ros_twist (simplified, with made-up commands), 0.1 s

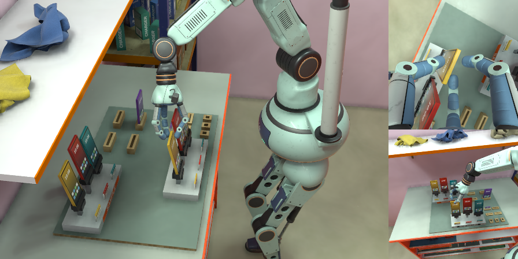R 457 288 244, 1 51 -86, 95 -26 -15, 32, tips 0 -24 147, 21 12 147, -21 12 146. Base. Camera 514 1472 1231, -9 -77 -63, -99 11 0

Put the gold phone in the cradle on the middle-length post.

twist: {linear: {x: 0.006, y: -0.018, z: 0.084}, angular: {x: -0.01, y: -0.10, z: 0.00}}
gripper: {position: 0.032}
thumb: {thumb_x: 0.000, thumb_y: 0.000, thumb_z: 0.000}
index: {index_x: 0.000, index_y: 0.000, index_z: 0.000}
middle: {middle_x: 0.000, middle_y: 0.000, middle_z: 0.000}
cmd_vel: {linear: {x: 0.000, y: 0.000}, angular: {z: 0.00}}
